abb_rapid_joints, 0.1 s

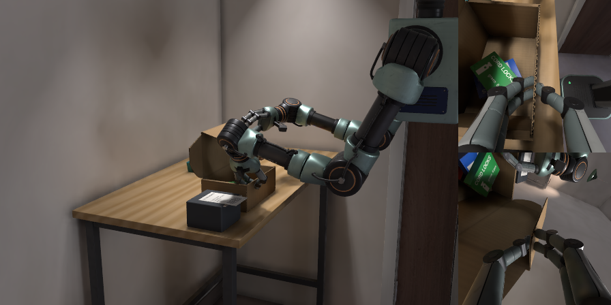R joints 19 11 87 87 -71 -95, 606 -94 216, 39 91 -12, -35 27 90, 0, tips 0 -9 144, 12 7 146, -12 4 145. L joints 19 -6 89 35 -104 11, 512 52 70, -1 -63 -77, -100 2 0, 0, tips 0 7 145, 12 -6 147, -12 -7 146. Torso joints 723. Base. Camera -41 1454 537, 40 -89 -24, -91 -41 -1
T_ROB_R: MoveAbsJ [19.3,11.1,87.0,87.1,-70.8,-95.3], vmax, fine, tool0;
T_ROB_R: g_MoveTo 0.0;
T_ROB_R: Set_thumb [0.0,-9.2,144.5];
T_ROB_R: Set_index [11.5,7.3,145.6];
T_ROB_R: Set_middle [-11.5,3.5,144.9];
T_ROB_L: MoveAbsJ [19.3,-6.0,89.1,34.8,-104.5,11.0], vmax, fine, tool0;
T_ROB_L: g_MoveTo 0.0;
T_ROB_L: Set_thumb [0.0,7.2,144.7];
T_ROB_L: Set_index [11.5,-6.4,146.6];
T_ROB_L: Set_middle [-11.5,-6.7,146.4];
Set_torso [723.3];
Set_base [0.0,0.0,0.0];

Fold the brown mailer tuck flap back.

T_ROB_R: MoveAbsJ [19.4,11.5,88.9,86.3,-70.9,-79.1], vmax, fine, tool0;
T_ROB_R: Set_thumb [0.0,12.6,131.8];
T_ROB_R: Set_index [11.5,-15.0,133.9];
T_ROB_R: Set_middle [-11.5,-10.8,137.2];
T_ROB_L: MoveAbsJ [19.2,-6.0,88.9,34.7,-104.5,11.0], vmax, fine, tool0;
T_ROB_L: Set_thumb [0.0,-16.1,130.1];
T_ROB_L: Set_index [11.5,14.4,135.8];
T_ROB_L: Set_middle [-11.5,13.5,136.1];
